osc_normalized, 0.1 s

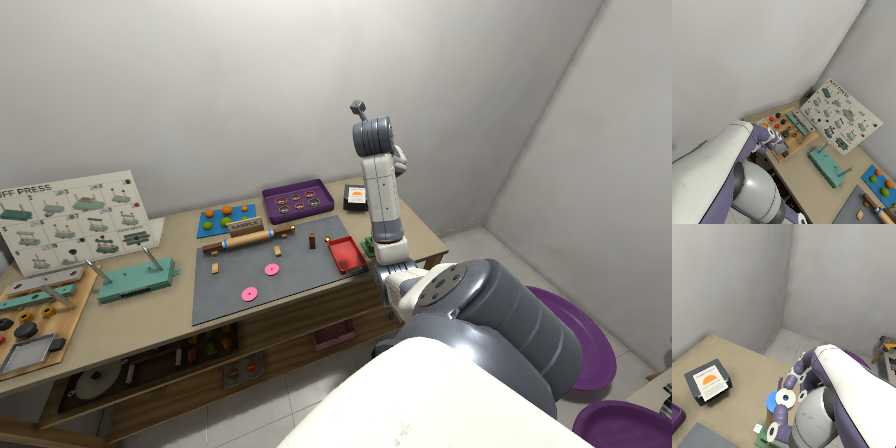R 424 -608 361, 46 -19 -87, -39 -92 0, 10, tips 18 29 106, 18 64 108, 6 45 63, -10 43 56, -22 42 51. L 541 297 466, 39 -71 -58, -79 -58 18, 96, tips 15 12 123, 21 -106 124, 4 -106 125, -13 -107 122, -28 -104 102. Base. Head -49 42. Camera 106 -62 723, 49 -56 -67, -75 -66 0

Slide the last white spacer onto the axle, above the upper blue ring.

[-0.042, -0.054, -0.001, 0.000, 0.000, 0.000, 1.00, 0.000, 0.000, 0.000, 0.000, 0.000, 0.000, 0.000, 0.000, 0.000, 0.000, 0.000, 0.000, 0.000, 0.000, 0.000, 0.000, 0.000, 0.000, 0.000, 0.000, 0.000, -1.00, 0.000, 0.000, 0.000, 0.000, 0.000, 0.000, 0.000, 0.000, 0.000, 0.000, 0.000, 0.000, 0.000, 0.000, 0.000, 0.000, 0.000, 0.000, 0.000, 0.000]
